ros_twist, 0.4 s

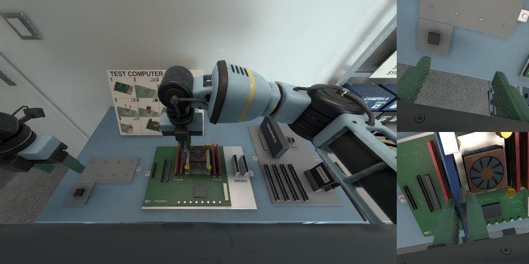R 432 43 160, 0 -1 -100, 0 -100 1, 11. L 339 375 177, 0 0 -100, -1 -100 0, 78. Base. Head 0 50. Camera 181 0 524, 64 0 -77, 0 -100 0

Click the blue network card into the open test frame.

right_twist: {linear: {x: -0.054, y: 0.220, z: -0.039}, angular: {x: 0.00, y: 0.00, z: 0.00}}
right_gripper: {position: 0.000}
left_twist: {linear: {x: 0.000, y: 0.000, z: 0.000}, angular: {x: 0.00, y: 0.00, z: 0.00}}
left_gripper: {position: 0.078}
cmd_vel: {linear: {x: 0.000, y: 0.000}, angular: {z: 0.000}}
head: {pan: 0.00, tilt: 0.00}
